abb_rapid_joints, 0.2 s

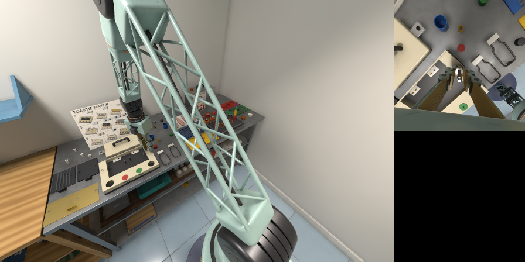R joints -7 39 111 -1 30 61, 744 85 81, 0 0 -100, -81 -59 1, 24. Torso joints 154. Base. Camera 49 161 743, 63 -44 -64, -57 -82 0
MoveAbsJ [-6.9,39.5,110.8,-0.5,29.9,61.3], vmax, fine, tool0;
g_MoveTo 24.0;
Set_torso [154.1];
Set_base [0.0,0.0,0.0];

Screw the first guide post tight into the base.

MoveAbsJ [-6.7,39.5,110.7,0.4,29.8,80.7], vmax, fine, tool0;
g_MoveTo 18.5;
Set_base [0.0,-0.1,0.0];
